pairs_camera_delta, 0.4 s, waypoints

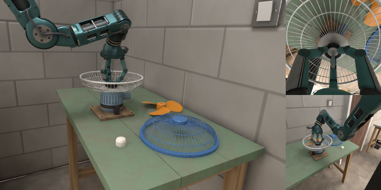R -128 -63 880, -5 96 28, 49 27 -83, 29, tips 0 -25 151, 18 11 150, -19 11 150. Base. Camera 336, 5 -96 -28

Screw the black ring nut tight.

position x=-1 y=+4 z=+0 rotation rx=-3.1 ry=+53.3 rz=+15.2 grip=+20 thumb thumb_x=+0 thumb_y=-5 thumb_z=+1 index index_x=+12 index_y=+7 index_z=+4 middle middle_x=-11 middle_y=+6 middle_z=+4 | base forward=+0 left=+0 turn_left=+0.0
